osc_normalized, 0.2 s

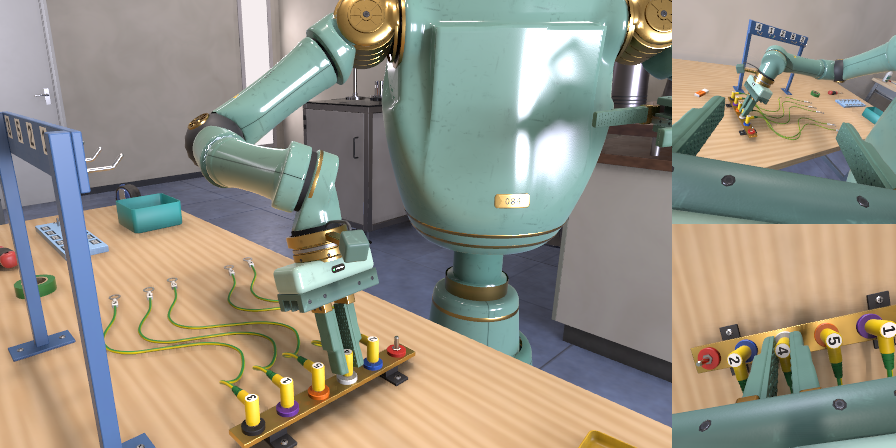R 446 -299 45, 25 20 -95, 62 -78 0, 13. L 333 69 288, 9 -99 -7, -99 -9 8, 110. Camera 954 -331 362, -96 4 -29, 5 100 -1

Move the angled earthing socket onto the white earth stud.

[0.002, 0.001, 0.035, 0.000, 0.000, 0.000, 1.00, 0.000, 0.000, 0.000, 0.000, 0.000, 0.000, -1.00]
